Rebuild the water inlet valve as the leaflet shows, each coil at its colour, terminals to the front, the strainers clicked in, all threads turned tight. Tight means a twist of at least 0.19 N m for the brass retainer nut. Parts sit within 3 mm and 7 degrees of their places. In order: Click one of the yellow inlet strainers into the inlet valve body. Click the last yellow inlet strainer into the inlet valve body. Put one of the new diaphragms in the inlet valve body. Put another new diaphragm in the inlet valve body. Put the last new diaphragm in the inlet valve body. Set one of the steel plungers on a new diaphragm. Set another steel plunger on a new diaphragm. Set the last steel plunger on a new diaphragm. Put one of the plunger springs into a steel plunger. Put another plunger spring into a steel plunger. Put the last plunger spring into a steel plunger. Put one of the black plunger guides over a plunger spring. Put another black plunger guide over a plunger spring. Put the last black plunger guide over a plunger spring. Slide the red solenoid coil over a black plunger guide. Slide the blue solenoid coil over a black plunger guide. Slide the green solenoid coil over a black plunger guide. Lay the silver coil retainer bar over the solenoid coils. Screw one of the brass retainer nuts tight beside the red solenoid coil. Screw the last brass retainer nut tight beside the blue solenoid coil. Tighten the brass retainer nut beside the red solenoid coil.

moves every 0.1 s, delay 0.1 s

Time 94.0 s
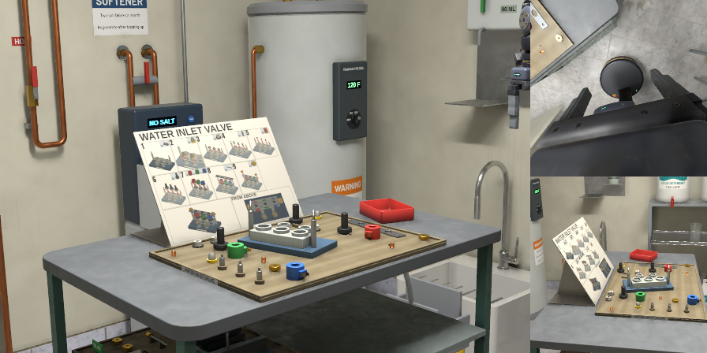C511 R651563664500600499591500541110e666487583

hold
B502503500
B507510500
R499500500 B514520500
B520530500
B526538500
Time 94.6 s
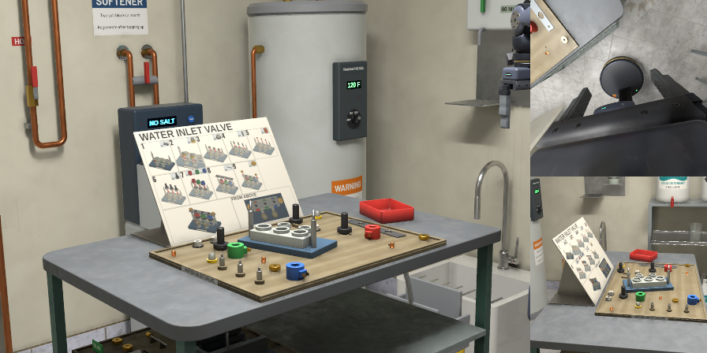C511 R642562666500600499591501541110e656487585

B530544500
B533549499
B535552499
B536552500
B536552500
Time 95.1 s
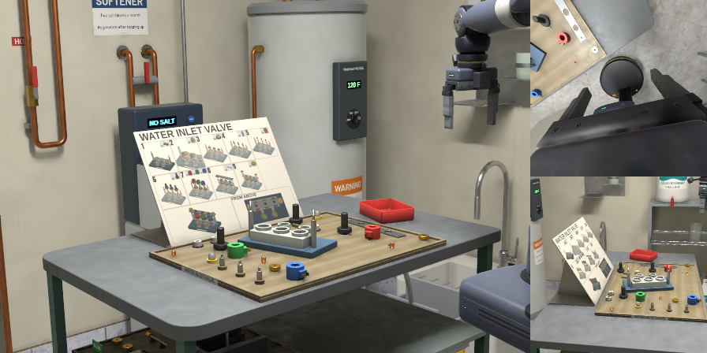C511 R609563672500600499591500541110e625487591

B533549500
B529543500
B525536500
B520529500
B513520500
